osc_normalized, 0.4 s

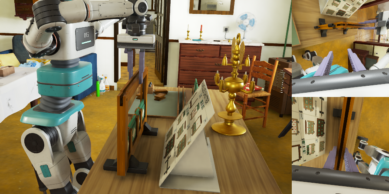R 445 -242 277, 0 1 -100, -100 -8 0, 25. L 314 82 354, 7 -76 -65, 15 -64 75, 51. Base. Camera 725 -1309 546, -21 93 -29, 97 23 3

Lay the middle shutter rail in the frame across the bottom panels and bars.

[0.000, 0.000, -0.092, 0.000, 0.000, 0.000, 0.99, 0.055, 0.027, -0.031, 0.021, -0.037, -0.062, 0.43, 0.000, 0.000, 0.000]
